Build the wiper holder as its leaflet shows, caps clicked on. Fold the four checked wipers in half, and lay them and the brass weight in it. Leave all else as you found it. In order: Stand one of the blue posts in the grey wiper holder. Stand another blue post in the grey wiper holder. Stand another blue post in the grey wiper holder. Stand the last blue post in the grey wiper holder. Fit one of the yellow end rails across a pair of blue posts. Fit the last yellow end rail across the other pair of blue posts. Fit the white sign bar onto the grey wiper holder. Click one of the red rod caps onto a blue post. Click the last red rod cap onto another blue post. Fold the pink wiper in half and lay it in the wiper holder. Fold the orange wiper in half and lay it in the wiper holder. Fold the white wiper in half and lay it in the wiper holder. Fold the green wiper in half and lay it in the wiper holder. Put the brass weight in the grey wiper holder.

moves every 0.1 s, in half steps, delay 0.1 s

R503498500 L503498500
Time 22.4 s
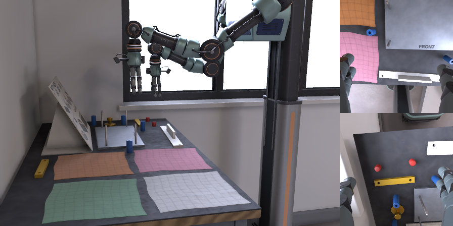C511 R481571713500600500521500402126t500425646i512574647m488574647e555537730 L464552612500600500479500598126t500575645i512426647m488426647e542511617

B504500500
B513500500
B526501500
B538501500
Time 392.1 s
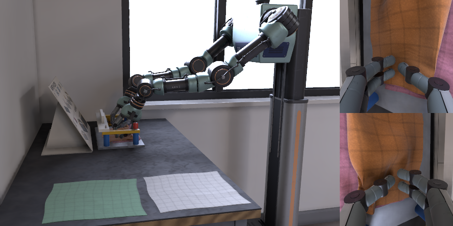C511 R437603661462587468413455479003t500489646i512509646m488509647e532534707 L446603623452587510587545521003t500511645i512490647m488491647e553537620

R497496500 L496498499500500503500
R496496499499500504500 L496498499500500503500
R496496499 L496496499499500504500
R496496499499500504500 L496496499499500504500t500500501
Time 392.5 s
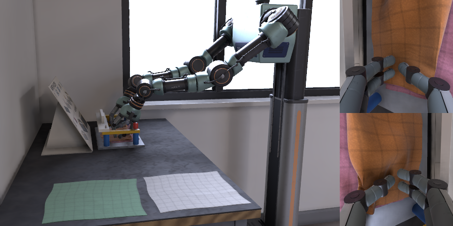C511 R436603661460586468414453479003t500489646i512509646m488509647e532534707 L445603622450586510586547521004t500512645i512490647m488491647e552536620

R496496499 L496496499
R497496500500500503500 L499498499500500503500t500499500
Rt500499500
L503498500
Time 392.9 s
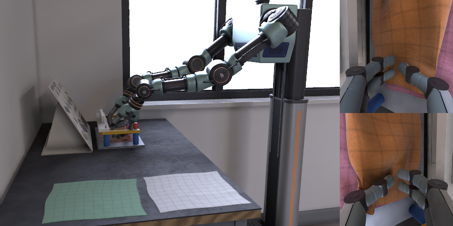C511 R434603661459585467415451480004t500489646i512509646m488509647e531533707 L443603622448585510585549520004t500511646i512490647m488491647e552535619

Rt500500499
hold
R504494501t500493500i500508501m500508500 L504492501t500507500i500493500m500492500
R509484502t500484500i500516501m500516500 L507484501t500516500i500484500m500484500
R513472503t500481500i500520500m500520500 L513472503t500520500i500480500m500480500
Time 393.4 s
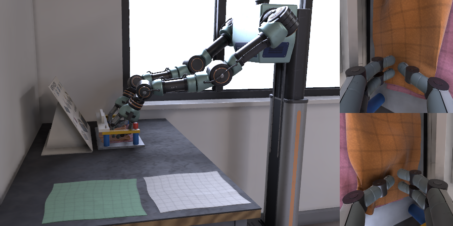C511 R434603661458585468415451479006t500487645i512511646m488511647e531533707 L443603622448585510584550521005t500512646i512489647m488490647e552536619

R516462503i500515500 L517462505
R523456504501500499500 L523454504500500497500
R529454507501502493500 L527454503499500492500
R533456508503502487500 L533458502502500486500
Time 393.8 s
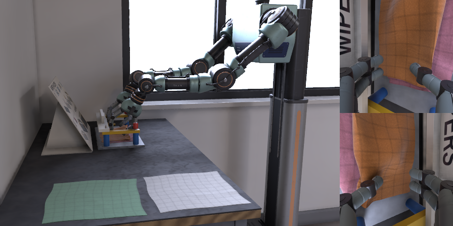C511 R437596661459585468415451479043t500469645i512529647m488529647e536538707 L446596622448585510585549521043t500531646i512471647m488471647e556540621

R535458509506502481500 L537458501503500481500
R537462509507500480500 L541462502503500479500
R538464512507500480500 L541464502501500477500
R540464512507502480500 L540462503501500477500
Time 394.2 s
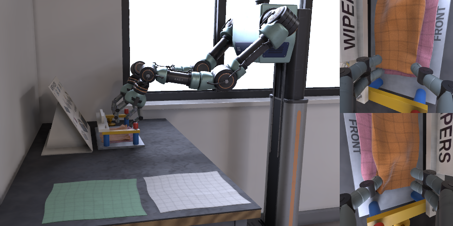C511 R444588663468590471410462479045t500469645i512530647m488531647e538540706 L453588623459590511590538521045t500532646i512469647m488470647e557541623

R540462512509502478500 L540460503501500477500
R539464510509502478500 L538462502503502479500
R539462510507500480500 L540462500504500477500
R537464509506500478500 L540464500503500479500
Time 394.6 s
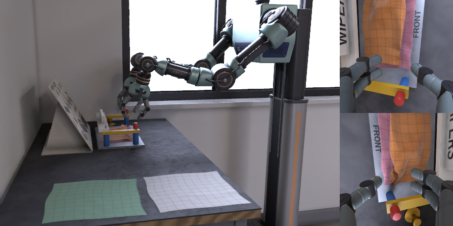C511 R452581666481595477405476478045t500469645i512530647m488531647e538538704 L461581623473595513595524521045t500532646i512469647m488470647e555539623

R536466511507500480500 L538466502502500480500
R532470509506502484500 L533470502502500483500
R526476507503502487500 L526476501500500484500
R517484505504500490500 L518484500502500489500
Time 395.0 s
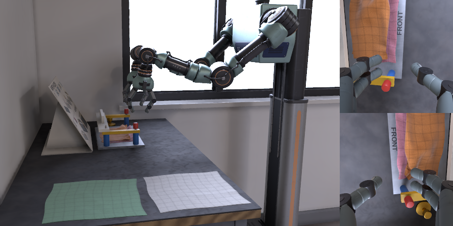C511 R459575668494598481403490478045t500469645i512530647m488531647e536537703 L469574623486598514597510522045t500532646i512469647m488470647e554538623

L510492501
R504498501
L503498500
hold
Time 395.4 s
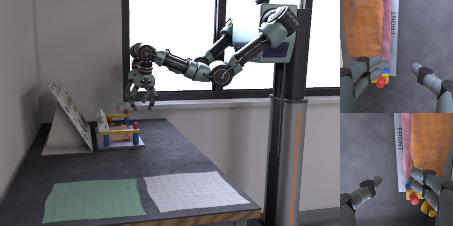C511 R461573668499598483403495478045t500469645i512530647m488531647e535535703 L471573623491598515597505522045t500532646i512469647m488470647e553537622

hold
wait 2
L501500501
hold
L501498501
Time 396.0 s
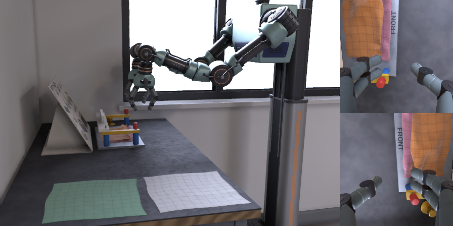C511 R461573668499598483403495478045t500469645i512530647m488531647e536536703 L471573623491598515597505522045t500532646i512469647m488470647e553537622

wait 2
B500503500
B499509500
B498517500
B497524500
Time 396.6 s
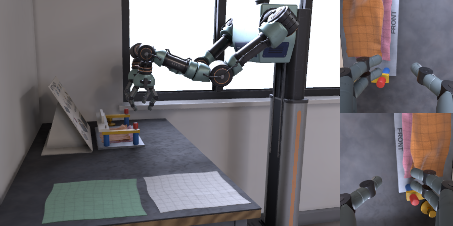C511 R461573668499598482403495478045t500469645i512530647m488531647e536536701 L471573623491598515597505522045t500532646i512469647m488470647e553536621

B496532500
B495539501
B494545501
B494552501
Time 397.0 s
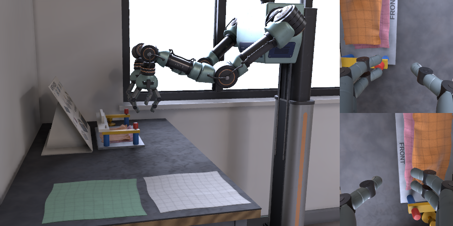C511 R465573656499598482403495478045t500469645i512530647m488531647e540536690 L475573611491598515597505522045t500532646i512469647m488470647e557537609

B493556500
B493561500
B492566501
R504496498 B492568501
